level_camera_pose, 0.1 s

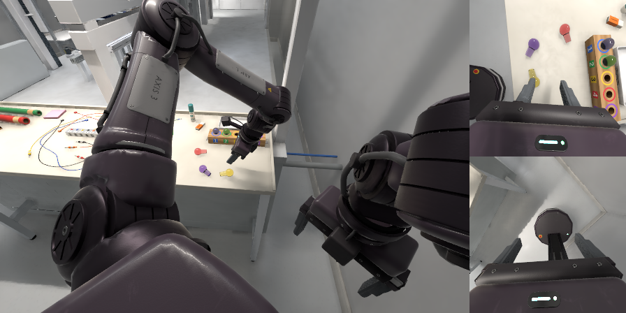R 157 342 116, 0 100 0, 64 0 -77, 110. L -9 497 519, -41 88 23, 27 -12 96, 50. Camera 585, 0 70 72, 100 0 0
R539586279500600500564500423110 L498624380459588523527488596050

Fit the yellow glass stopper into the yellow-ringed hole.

L498627376457590511512493599050
